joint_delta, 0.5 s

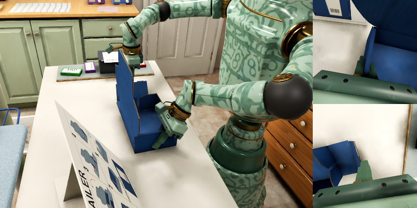R joints 87 28 -85 86 115 -109 90, 529 -133 77, 0 -1 -100, 5 -100 1, 0. L joints 98 44 -120 117 62 -74 116, 508 210 26, 52 4 -85, 7 -100 -1, 9. Torso joints 326. Base. Camera 691 795 606, -24 -79 -57, -97 25 6

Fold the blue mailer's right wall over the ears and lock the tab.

R450503541517444589461500 L495500500501485504502491 B500500500
